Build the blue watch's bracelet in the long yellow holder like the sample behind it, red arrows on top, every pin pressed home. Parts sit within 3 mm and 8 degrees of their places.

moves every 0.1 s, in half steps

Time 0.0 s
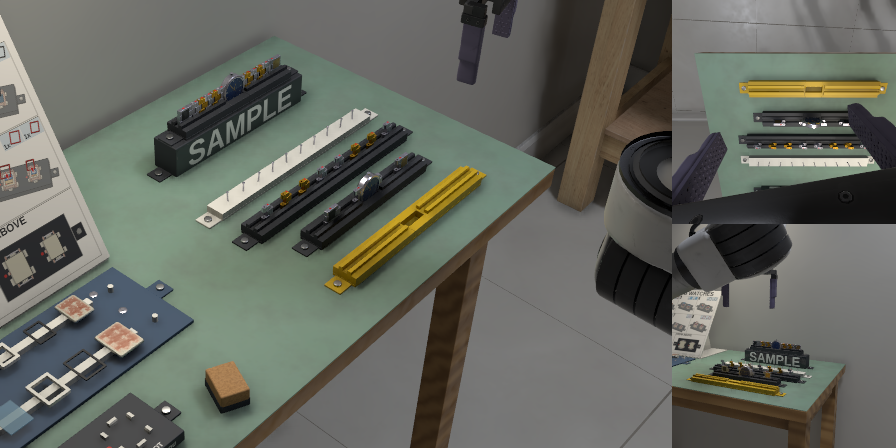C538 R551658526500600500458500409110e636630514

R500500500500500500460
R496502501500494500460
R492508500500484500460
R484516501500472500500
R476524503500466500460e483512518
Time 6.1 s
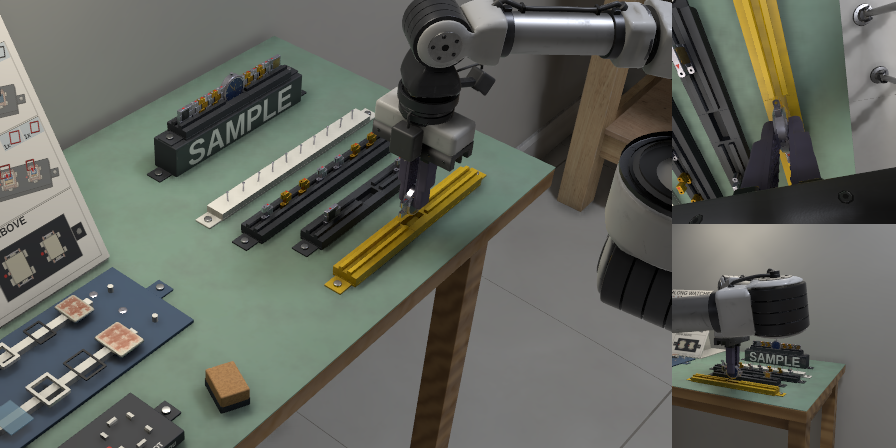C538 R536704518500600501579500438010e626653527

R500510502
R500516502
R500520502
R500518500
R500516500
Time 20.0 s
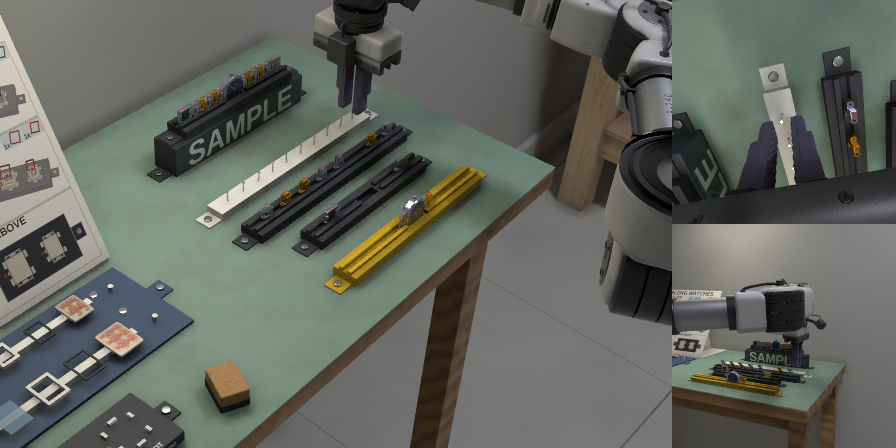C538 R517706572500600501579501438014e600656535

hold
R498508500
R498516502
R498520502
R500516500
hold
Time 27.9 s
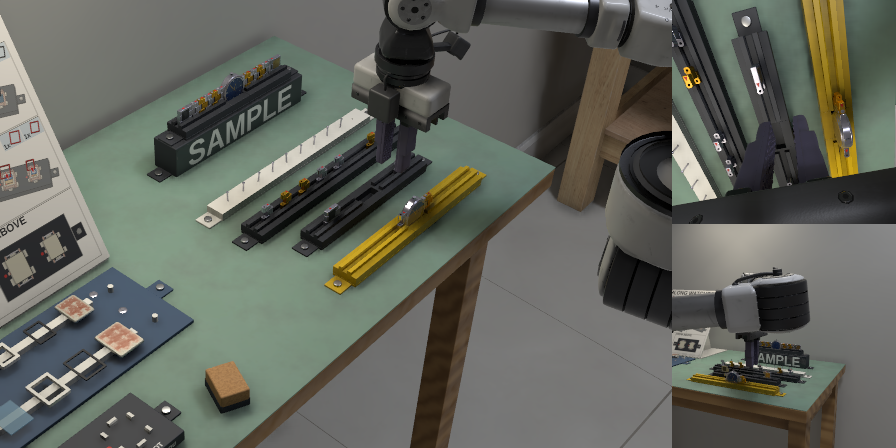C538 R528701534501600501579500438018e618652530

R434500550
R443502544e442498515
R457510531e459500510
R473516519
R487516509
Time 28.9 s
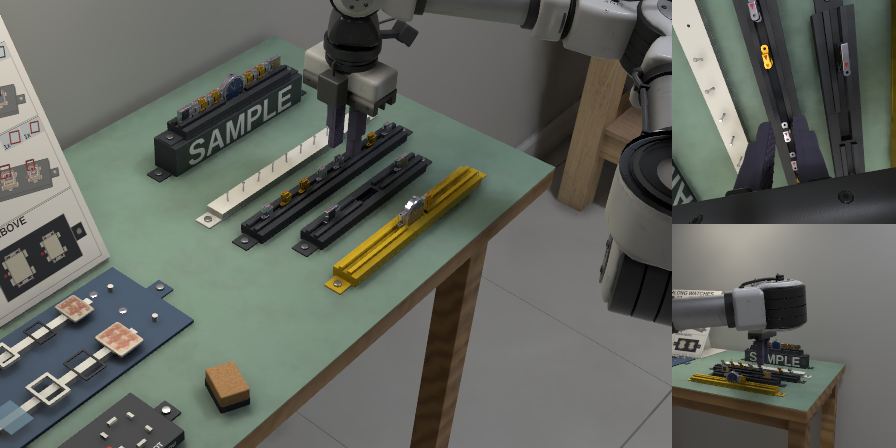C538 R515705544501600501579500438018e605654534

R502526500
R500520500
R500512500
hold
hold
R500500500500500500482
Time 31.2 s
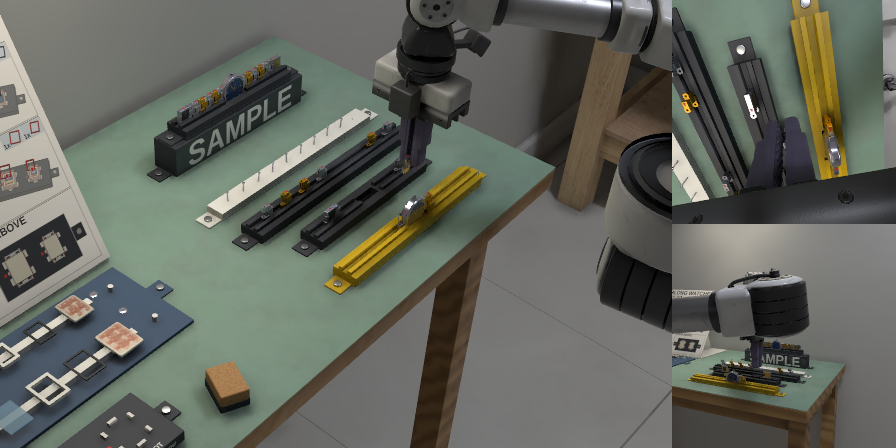C538 R538701535500600501579501438005e628653526

R555512477
R534520485
R515518495
hold
R500500500
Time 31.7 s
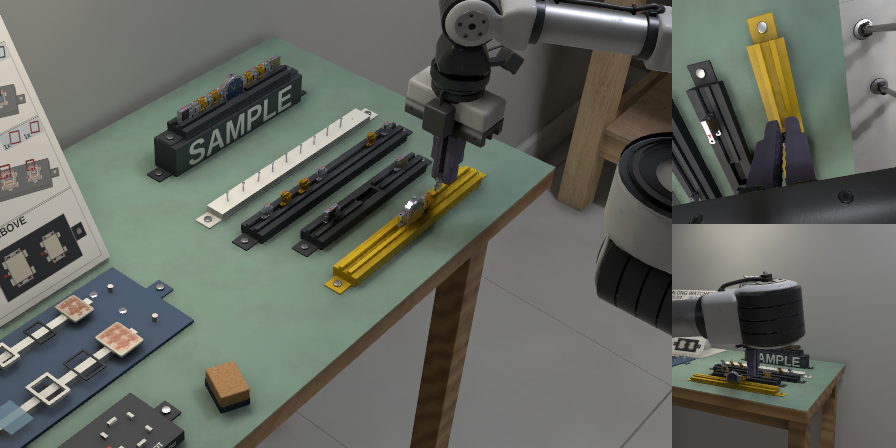C538 R546704531501600501579500438005e636655522

hold
hold
R498514500
R498526500
R498528500
R500518500
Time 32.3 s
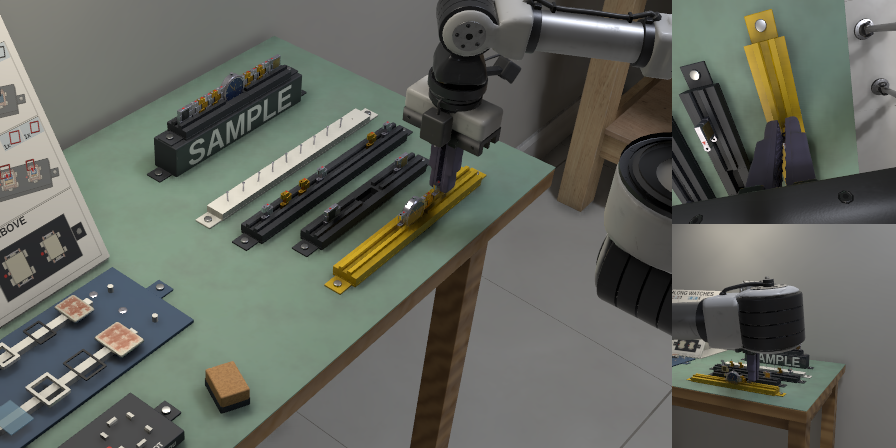C538 R546708531501600501579500438005e636657522

R497508496
R495502493
R492500489
R492498489
hold
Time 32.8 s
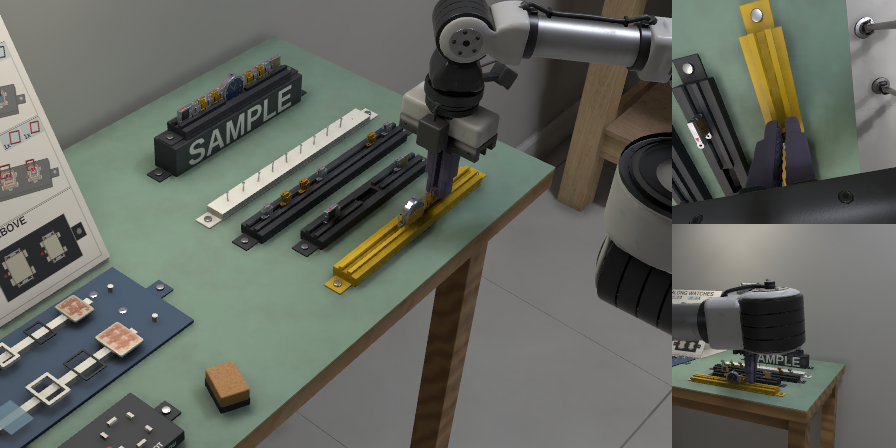C538 R545709530501600501579500438005e635658523

hold
R500500500
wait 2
R500500500500500500510
R500500500500500500509
hold
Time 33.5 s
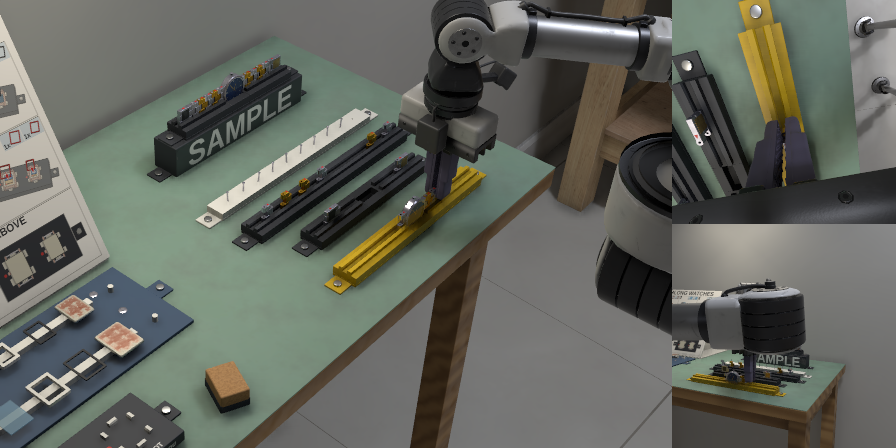C538 R545709529501600501579500438005e635658523

hold
hold
hold
hold
hold
R500482500
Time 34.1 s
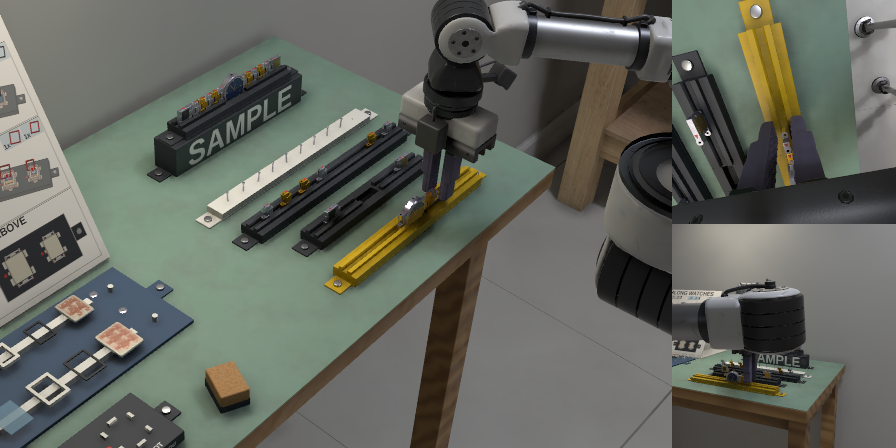C538 R545709529501600501579500438014e635657523

R498466502
R490466512e489476504
R477482527
R459494549
R444498566
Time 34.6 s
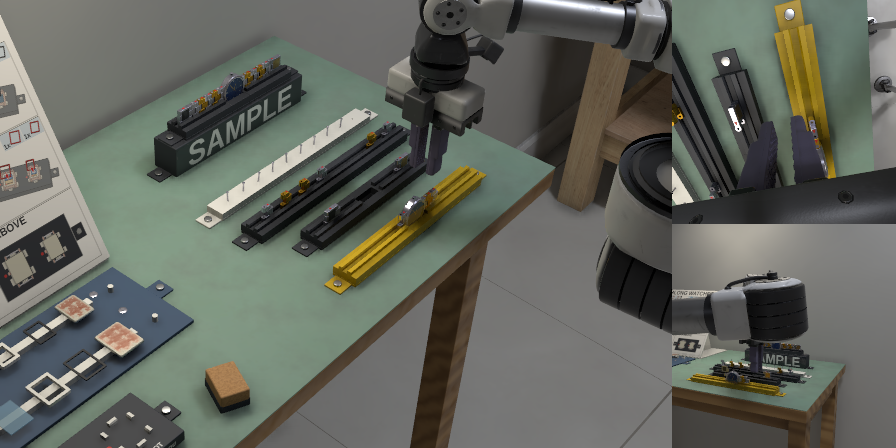C538 R539703536501600501579500438014e630654525

R432500579e425498535
R429500585e423492531
R427500588
R429502585
R432504580
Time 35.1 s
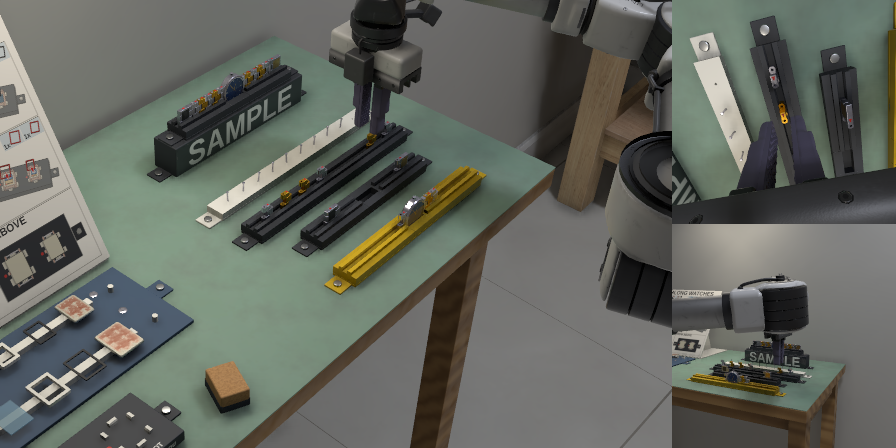C538 R521703557501600500579500438014e610654533

R442510570e426504517
R457516551e447506510
R474522532e470504504
R489518516e484508503
Re498504500
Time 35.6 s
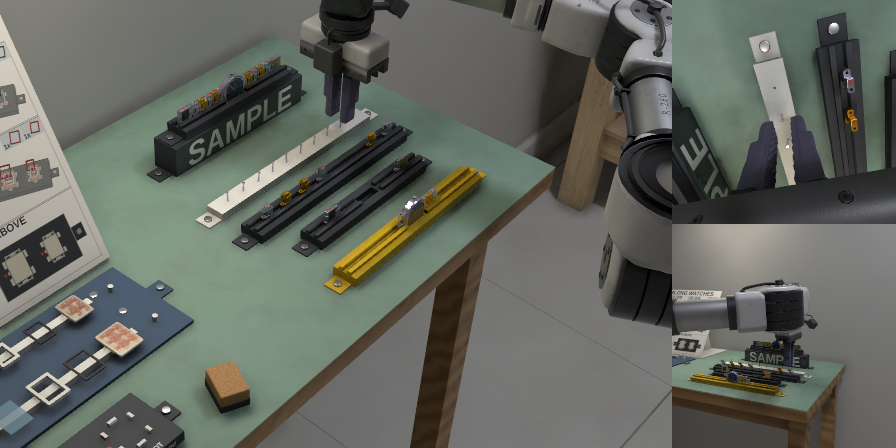C538 R513706566501600501579500438014e598656535

hold
hold
hold
R498508498
R498516498
R498520500
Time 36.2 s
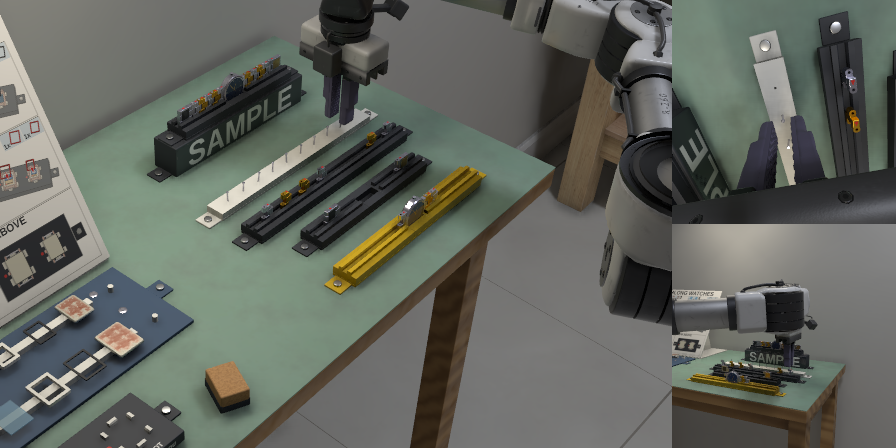C538 R513708566500600501579500438014e598656536

R500516502
hold
R500504500
hold
R500502500500500500486
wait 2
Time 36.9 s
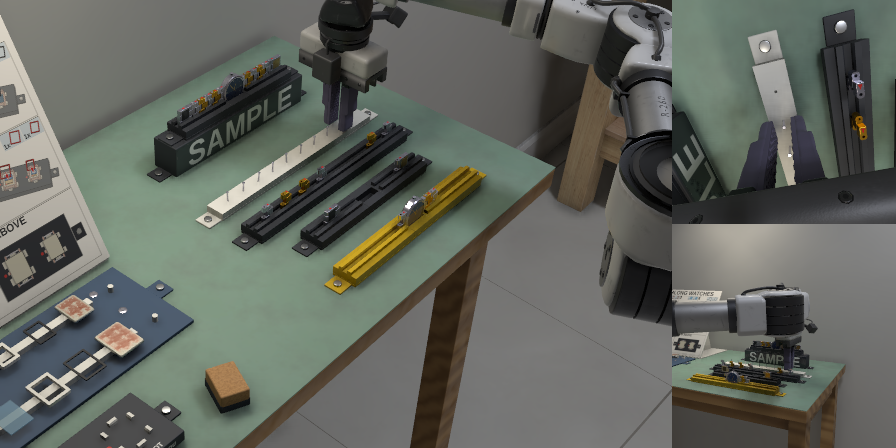C538 R513710566500600501579500438014e598658536

hold
hold
hold
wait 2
R500480500
R502462498
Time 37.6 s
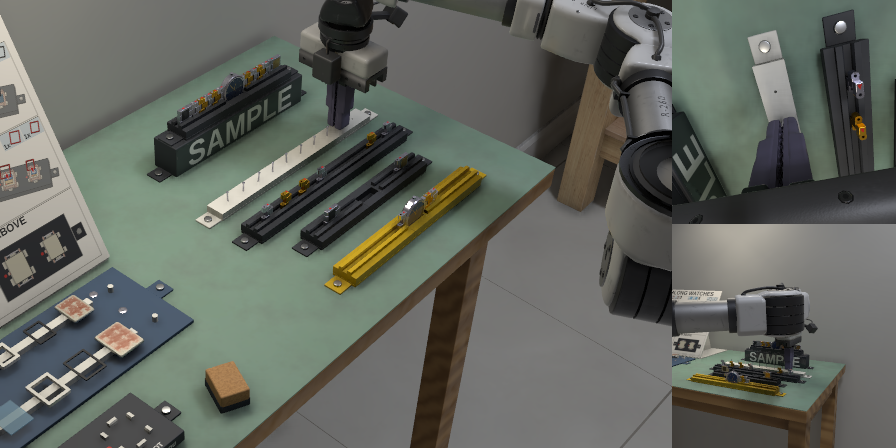C538 R513709566500600501579500438002e598657536

R509456486
R521466469e526480495
R538472446e547480491
R551474425e566484485
R560484411e576492481
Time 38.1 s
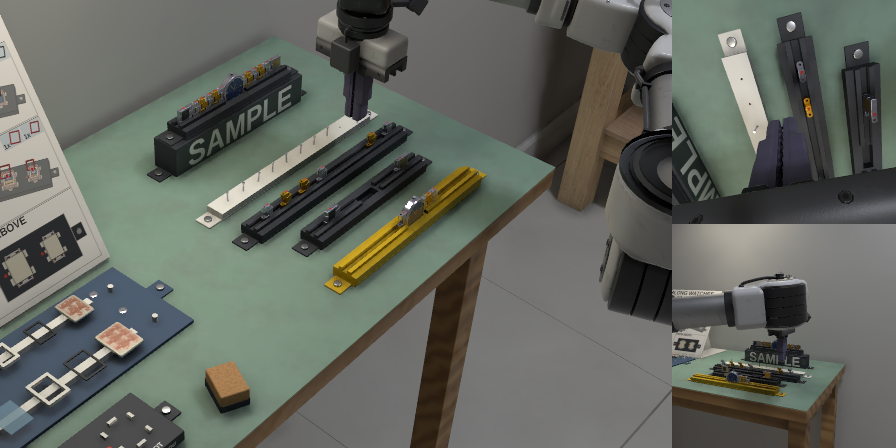C538 R520700557500600502579501438002e607653534

R563494406e577494477
R567500403e577500475
R567502405e572498472
R560500411
R552502423
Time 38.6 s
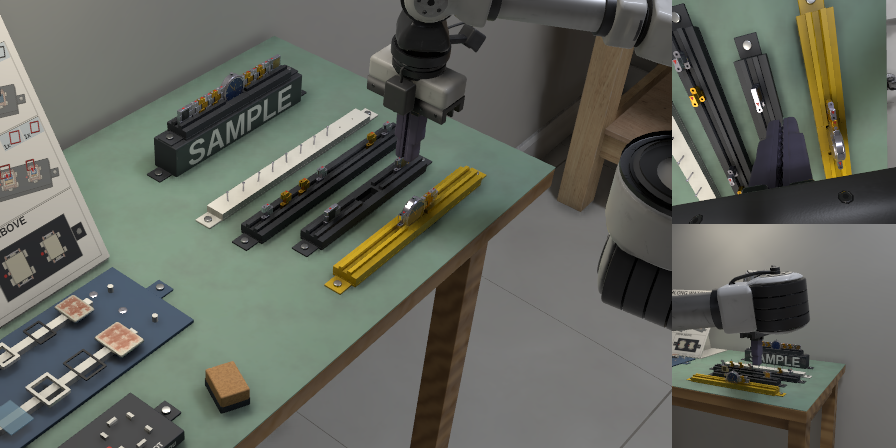C538 R536700534500600502579501438002e626652527

R538504444
R524506465
R511508484
R503508493
hold
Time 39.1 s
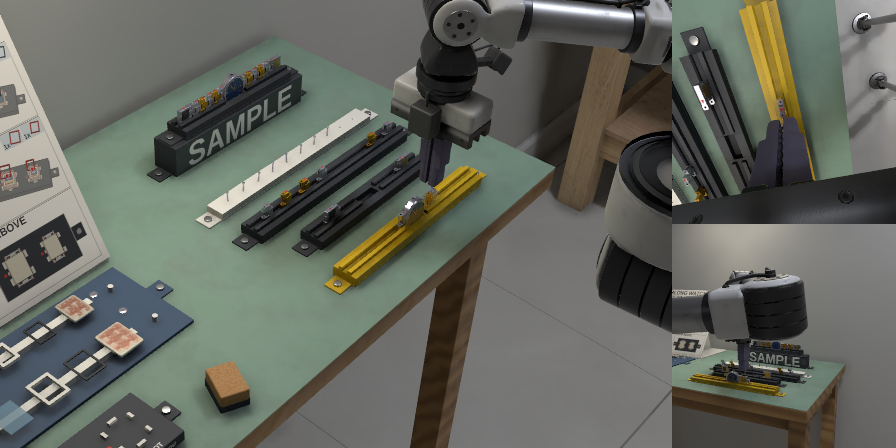C538 R542701525501600501579500438002e631653524

hold
hold
R500502502
R500504502
hold
R500504500
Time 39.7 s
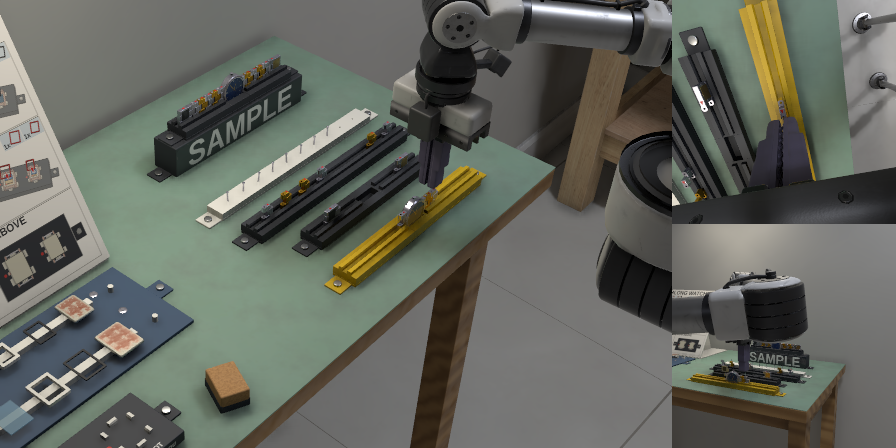C538 R542702525501600501579500438002e631654524

R500506500
R500508500
hold
hold
hold
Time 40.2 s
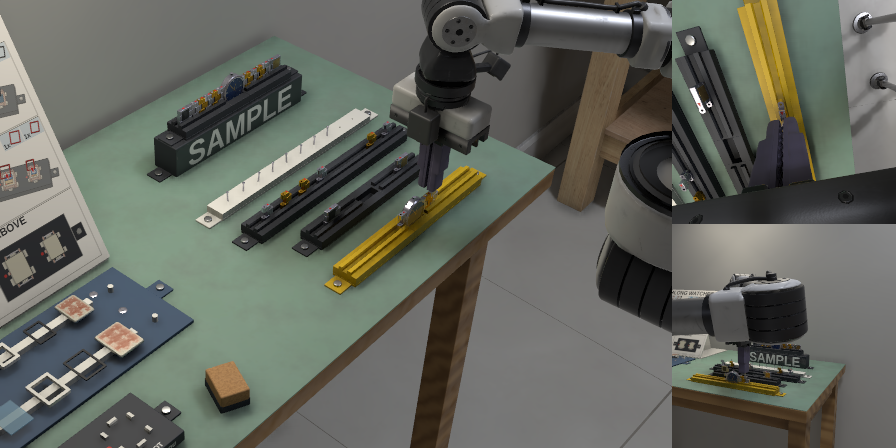C538 R541703525501600501579500438002e632654524

R500506500
R500510500
R500512500
R500512500
hold
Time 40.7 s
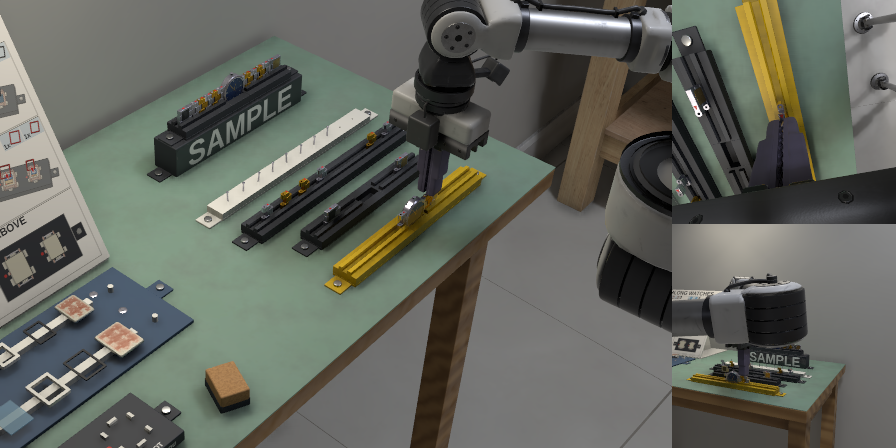C538 R542705525501600501579500438002e632655525

R500506500
hold
hold
R500502500500500500510
hold
hold
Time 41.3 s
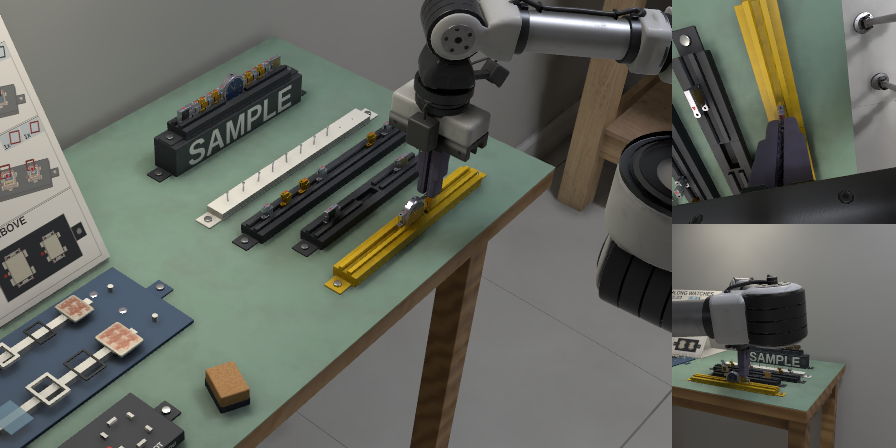C538 R541705525501600501579500438010e632656525

hold
R500494500e500488498
R496482503
R493476505
R489484508
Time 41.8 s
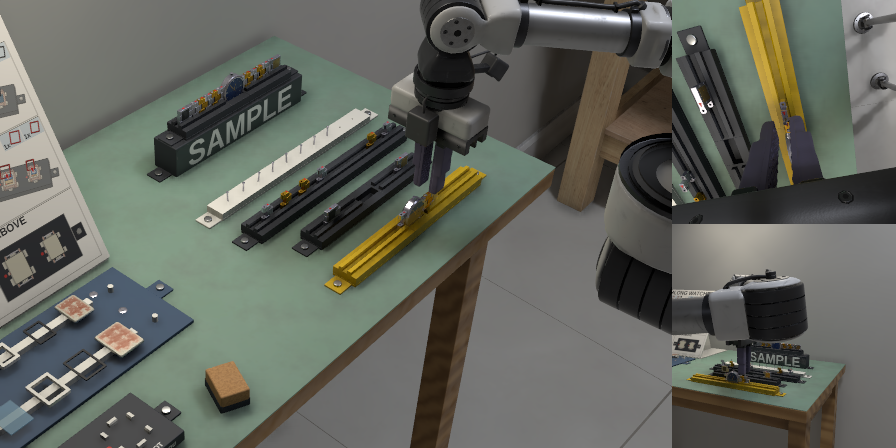C538 R541703526501600501579500438012e631654525

R491498508
R494508503
R498512500
R500516500
R500520500
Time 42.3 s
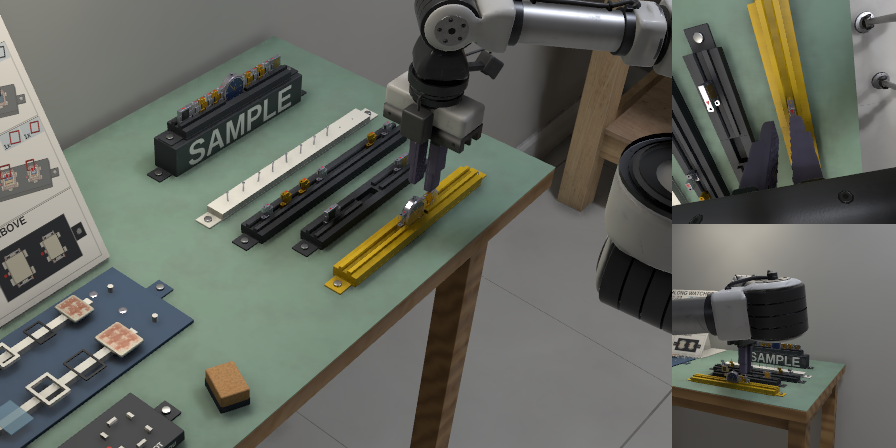C538 R540704527501600501579500438012e630654525

R500524500
R498524500
R500516502
hold
hold
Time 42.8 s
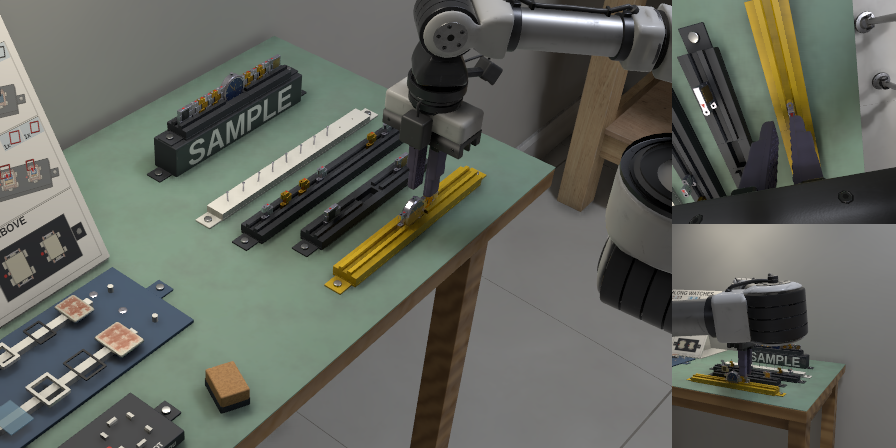C538 R540706527501600501579500438013e630655526

R500496502
R499480504500500500506
R492472514
R487478527e487482505
R475490552
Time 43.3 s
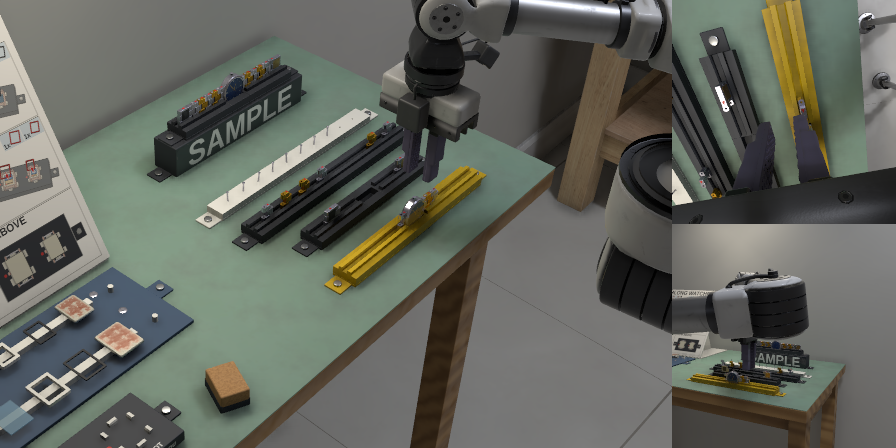C538 R538701530501600501579500438019e628653526

R468498574
R460500587
R461500591
R462500587e454494517
R466502576
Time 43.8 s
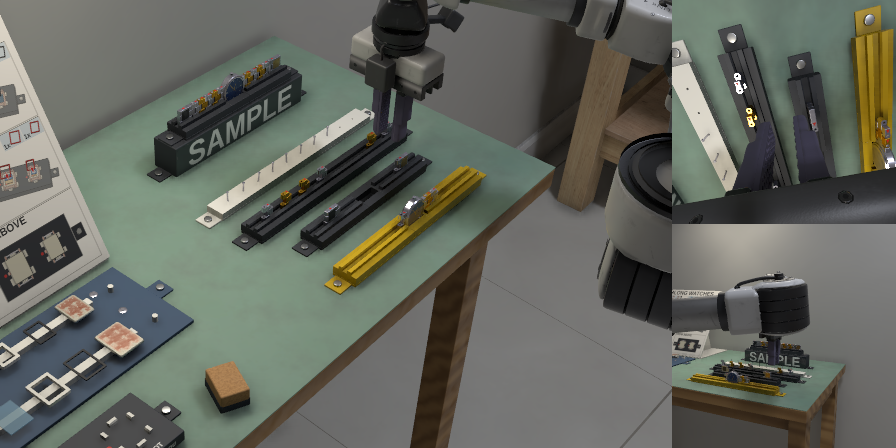C538 R528701551501600500579499438019e617653531

R476510556
R485518536
R493514516
R497506505
hold
hold
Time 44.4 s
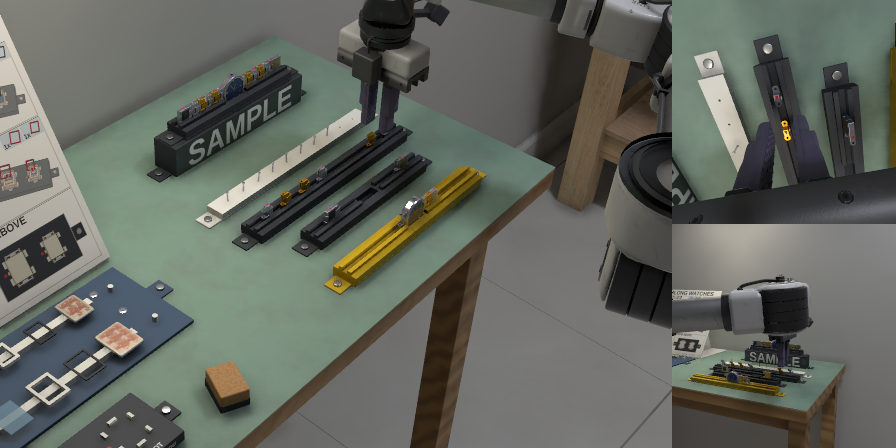C538 R525704558501600501579500438019e612654533

hold
R500512500
R500524502
R500526502
R500518500
hold
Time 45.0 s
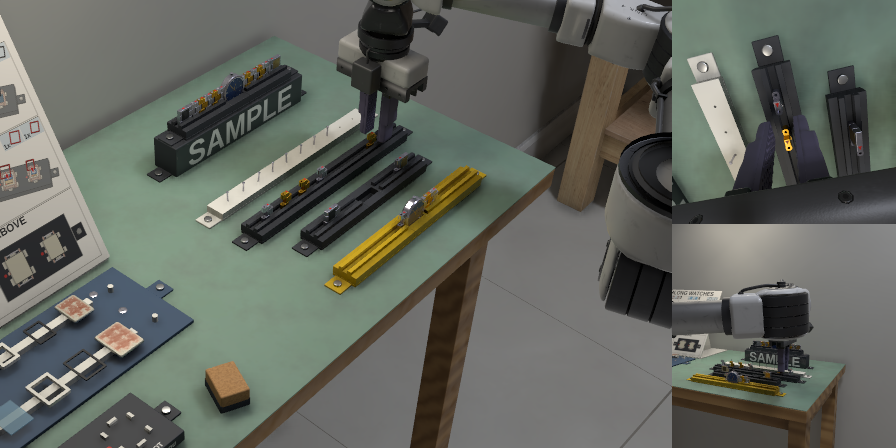C538 R525708558500600501579500438019e612657533

R500504500
hold
R500502500500500500481
hold
hold
hold
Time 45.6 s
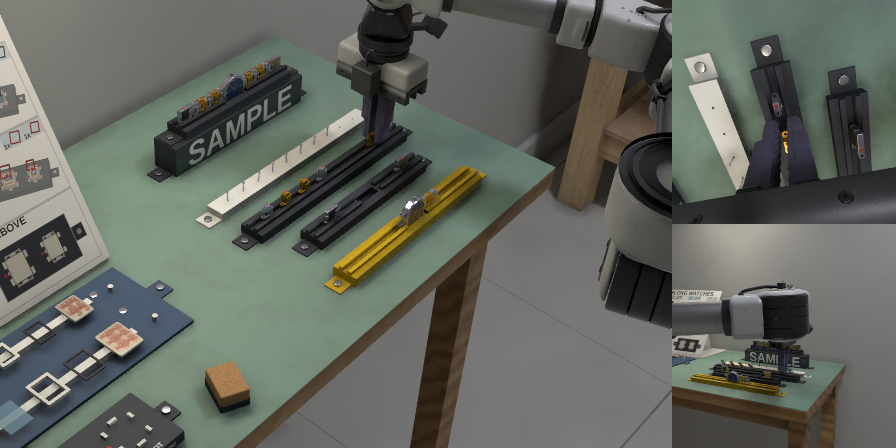C538 R525708558501600501579500438005e612657533

hold
hold
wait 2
R500484500
R502470498
R510464490
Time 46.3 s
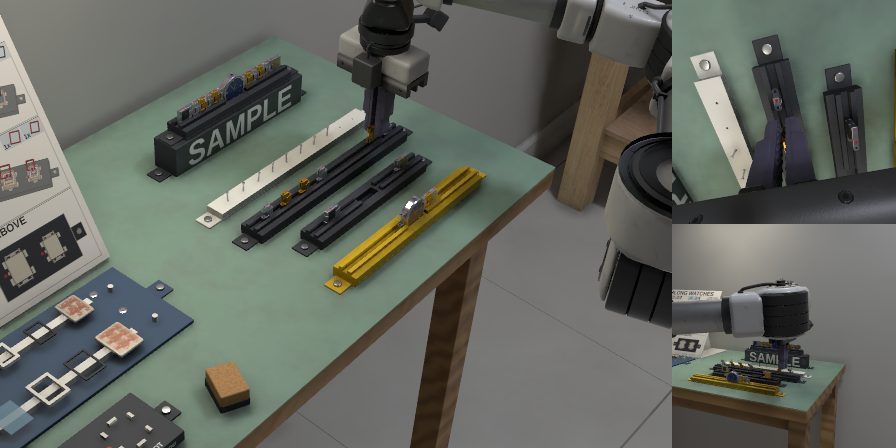C538 R526705558500600501579500438005e612656533

R522470477e523482491
R539478458e548482483
R552488441e559492478
R562496431e570502472
R563498429e571500468
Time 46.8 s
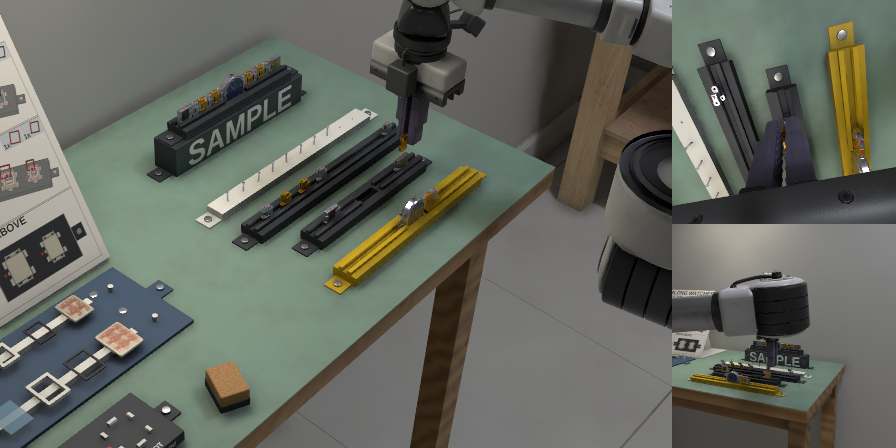C538 R537701545500600502579501438005e624653528

R562502431e567504467
R553504439e559502468
R538514456
R525520473
R512516488
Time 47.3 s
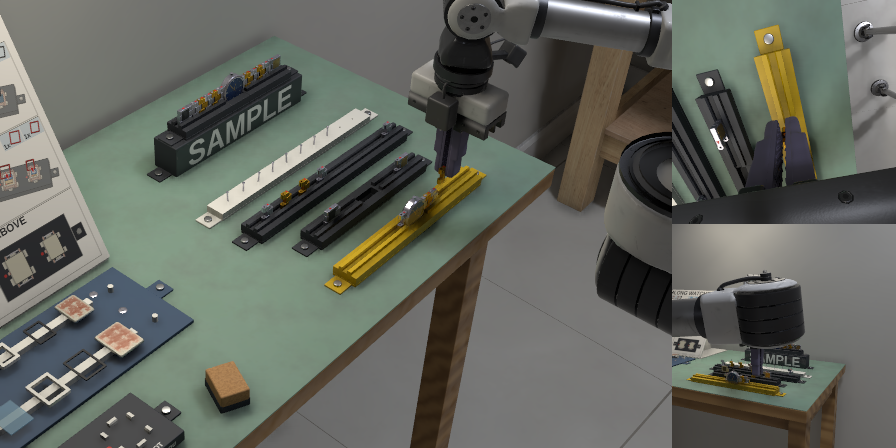C538 R548704533501600501579500438005e637655521

hold
hold
hold
R498514500
R498528500
R498528500
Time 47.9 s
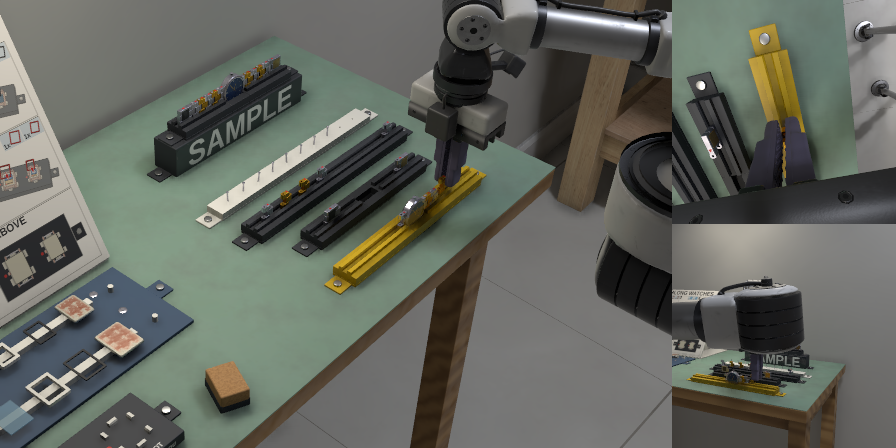C538 R548708533501600501579500438005e637657521

R500518498
R497506494
R492502491
R492500489
R494500491
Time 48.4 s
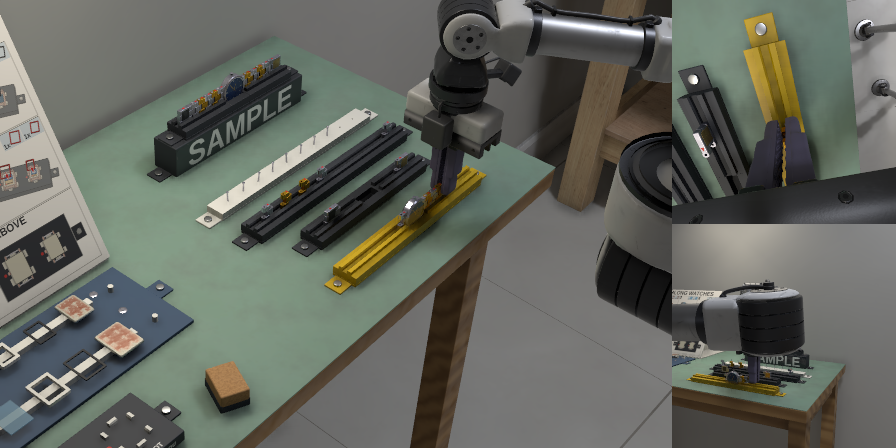C538 R546709532501600501579500438005e636658522

hold
hold
hold
R500500500500500500510
R500500500500500500509
hold
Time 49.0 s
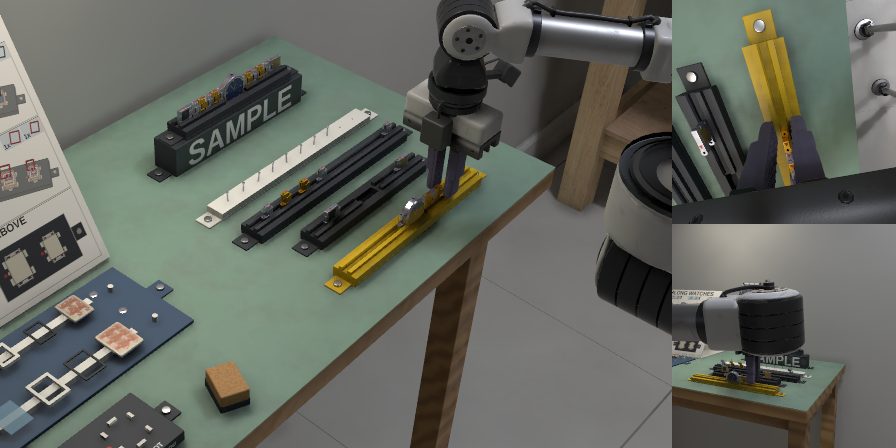C538 R546709531501600501579500438015e636658522

hold
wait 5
R500482500
R498466500
R487466509e487478507
R474482521e472484516
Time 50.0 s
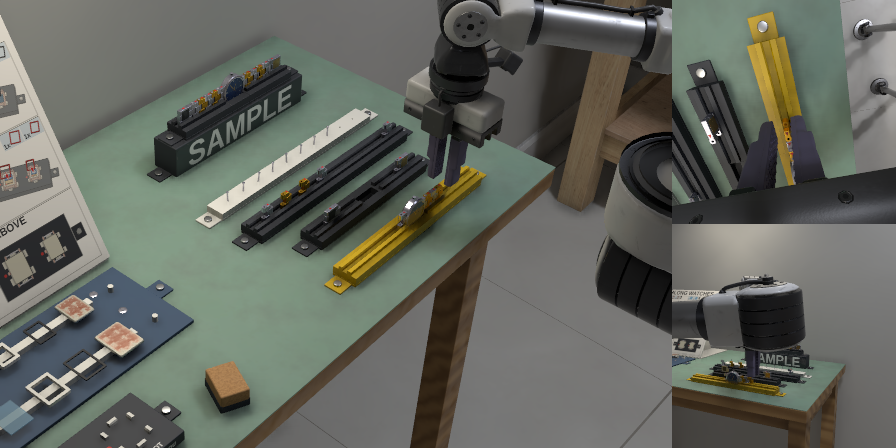C538 R546704532501600501579500438014e635655522

R451492540e452486526
R431498554
R419500563
R415500567
R416500569e408498532
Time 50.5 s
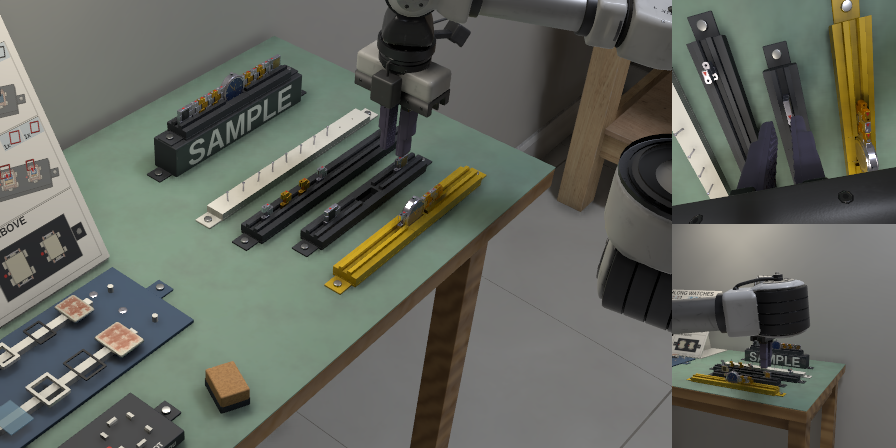C538 R529703545501600500579499438014e618654531

R415500567e411494525
R420504562e418494518
R430512557
R449516543
R469522527
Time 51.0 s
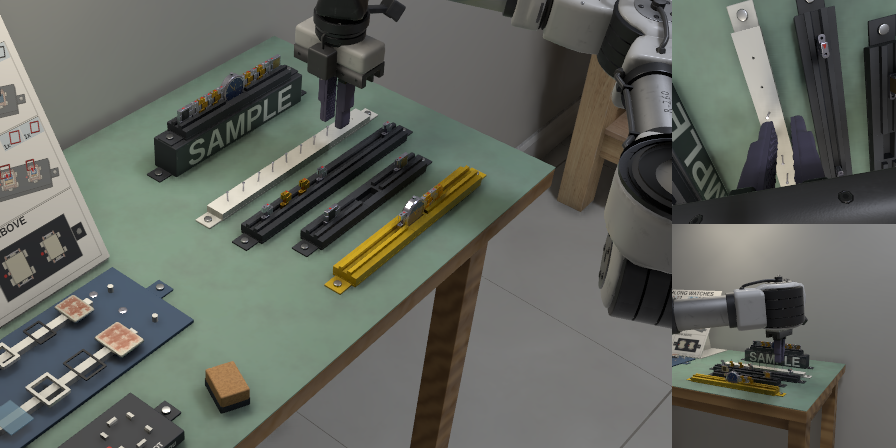C538 R511704559501600500579500438014e598654535

R486518513
hold
hold
hold
R500508498
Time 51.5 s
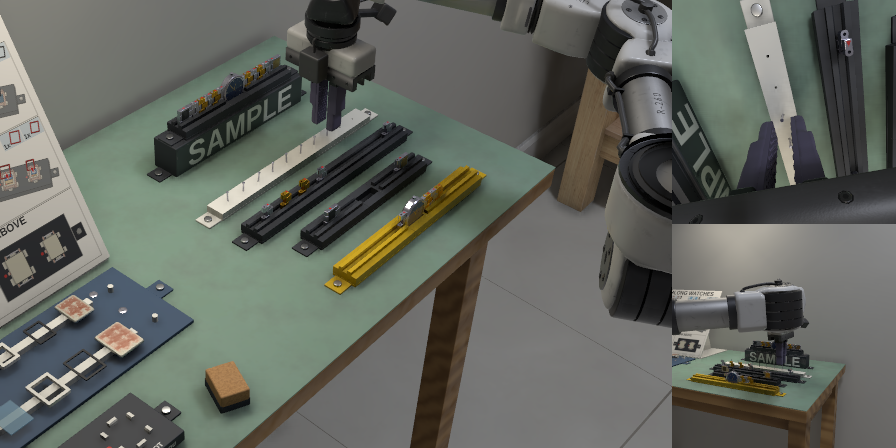C538 R509706561500600501579500438014e596656536

R500516498
R500520498
R500514500
R500508500
hold
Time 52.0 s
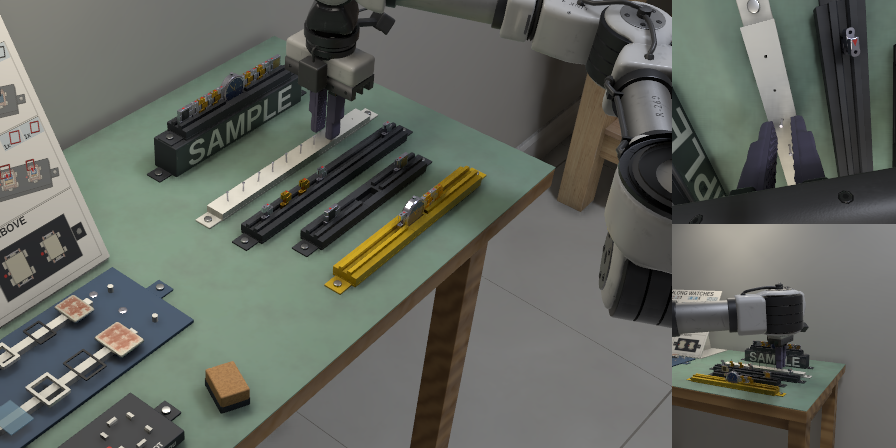C538 R509710561500600501579500438014e596658536

hold
R500500500500500500486
hold
hold
hold
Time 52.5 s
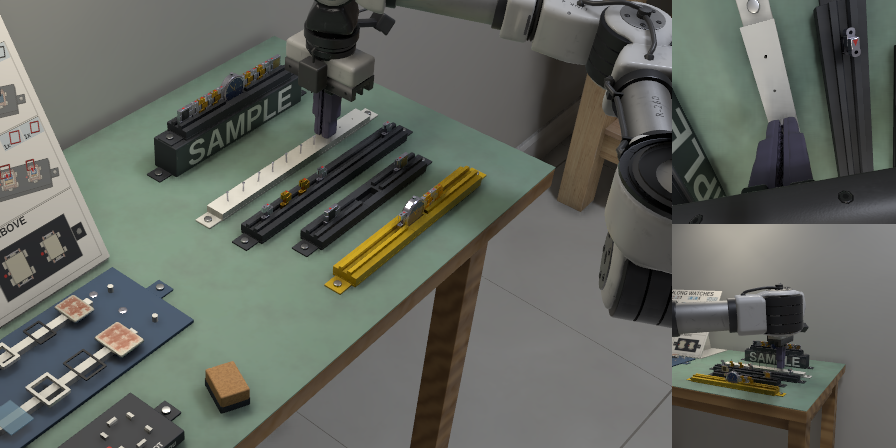C538 R509710561500600501579500438002e596658536

hold
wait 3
R500480500
R502462498e504474497
R512456489
R526466477
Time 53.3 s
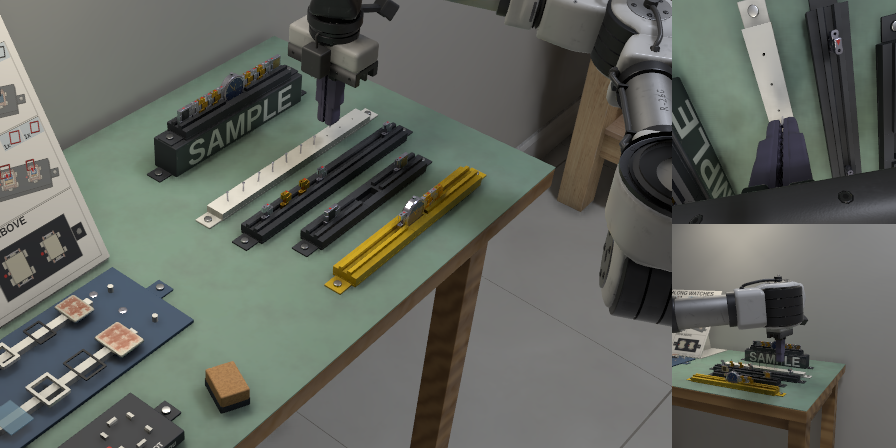C538 R510703559500600501579501438002e597654535

R546474456
R561476439
R574484429e582494482
R579494423e587496477
R580500421e586494471
